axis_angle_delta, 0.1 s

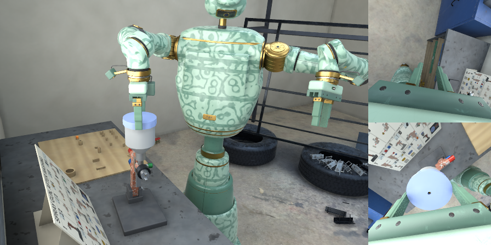R 592 -114 385, 0 2 -100, -93 -37 0, 101. L 416 403 393, 34 0 -94, 72 -64 26, 34. Base. Camera 1327 259 708, -88 -28 -37, -32 95 4

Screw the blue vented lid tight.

right position: 0.1 0.0 0.1; rotation: 0.00 0.00 -1.00 7.0; gripper: 9.7
left position: 0.0 0.1 0.0
